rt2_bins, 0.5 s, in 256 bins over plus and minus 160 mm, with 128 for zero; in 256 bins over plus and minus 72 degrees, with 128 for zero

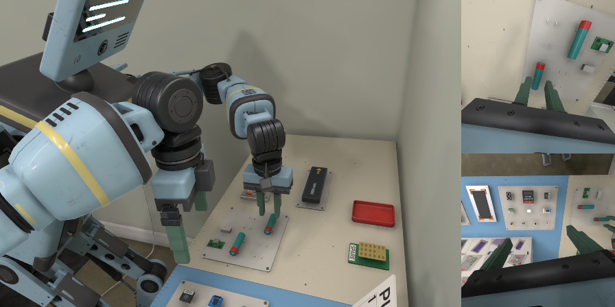R 459 -313 246, 0 0 -100, 0 100 0, 110. L 557 -24 54, 0 -1 -100, -98 20 0, 28. Camera 615 -711 590, -18 87 -47, 98 15 -10

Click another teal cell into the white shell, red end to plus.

0 128 128 128 128 128 128 0 129 127 121 128 128 128 190
